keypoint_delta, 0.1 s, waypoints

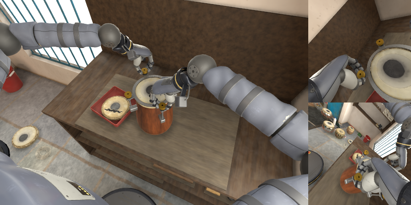R 10 494 356, 1 100 0, -91 1 41, 19, tips 15 30 124, 24 64 125, 6 65 125, -9 40 60, -21 40 54. L -63 494 546, 0 100 -1, -81 0 -59, 19, tips 15 -30 124, 24 -64 125, 5 -64 125, -9 -40 59, -21 -40 54. Base. Camera 789, -3 80 60, 100 4 0

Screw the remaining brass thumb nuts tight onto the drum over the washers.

R500500500476501494522501505t503518495i499494499m499492497r499501498l500501498 L500499500507500524493500479t501483494i499508498m500508497r500499498l500499499 B501500500
